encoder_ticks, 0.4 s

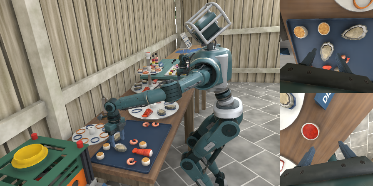R joints 81 99 -90 135 -94 82 -100, 276 -378 869, 1 2 -100, -70 -71 -2, 78. L joints 98 74 -113 70 -82 76 -19, 445 564 842, 0 -1 -100, -25 -97 1, 63. Torso joints 335. Base. Camera -68 1366 1446, 38 -86 -35, -92 -37 -10
2974,3177,1027,3580,974,2983,911,78,3166,2886,760,2846,1117,2918,1828,63,335,0,0,2048

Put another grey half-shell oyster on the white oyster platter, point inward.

2974,3177,1027,3580,974,2983,911,78,3137,2883,756,2845,1119,2883,1828,63,335,0,0,2048
